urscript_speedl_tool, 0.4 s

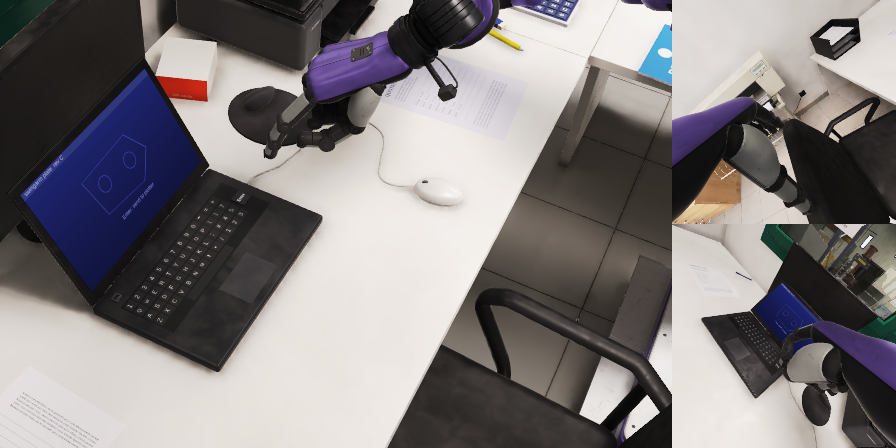R 79 1298 1305, -7 100 -4, -100 -7 4, 0, tips 57 137 166, 51 192 212, 9 70 112, -17 66 102, -39 66 95. L 697 1087 771, 0 100 0, 44 0 90, 168, tips 26 18 216, 37 -182 218, 7 -183 219, -22 -184 213, -49 -181 180. Camera 1511, 5 75 65, 100 -7 0

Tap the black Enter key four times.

halt
